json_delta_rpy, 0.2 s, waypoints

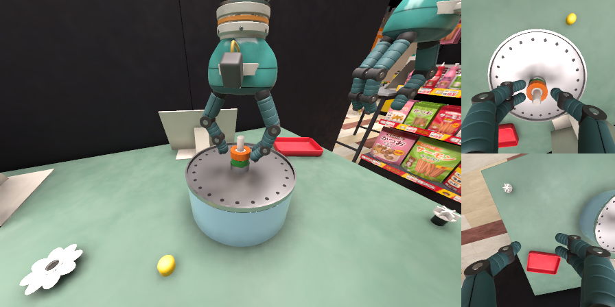R 419 -330 195, 0 0 -100, -1 100 0, 55, tips 0 -36 146, 12 35 147, -12 35 147. L 418 -74 130, 0 -1 -100, 41 91 0, 39, tips 0 29 145, 12 -27 146, -12 -28 147. Base. Head -11 30. Camera 196 -17 251, 85 -16 -50, -19 -98 0

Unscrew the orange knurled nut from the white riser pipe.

{"right": {"grip": 0.44, "thumb": {"thumb_x": 0.0, "thumb_y": -0.2, "thumb_z": 0.0}, "index": {"index_x": 0.0, "index_y": 0.4, "index_z": 0.2}, "middle": {"middle_x": 0.0, "middle_y": -0.3, "middle_z": 0.0}}, "left": {"position": {"x": 0.0, "y": -0.7, "z": 0.0}, "rotation": {"roll": 0.0, "pitch": -0.5, "yaw": -26.4}, "thumb": {"thumb_x": 0.0, "thumb_y": 0.1, "thumb_z": -0.1}, "index": {"index_x": 0.0, "index_y": -0.1, "index_z": -0.1}, "middle": {"middle_x": 0.0, "middle_y": -0.5, "middle_z": -0.1}}, "base": {"forward": 0.0, "left": -0.2, "turn_left": 0.0}, "head": {"pan": 0.1, "tilt": -0.1}}
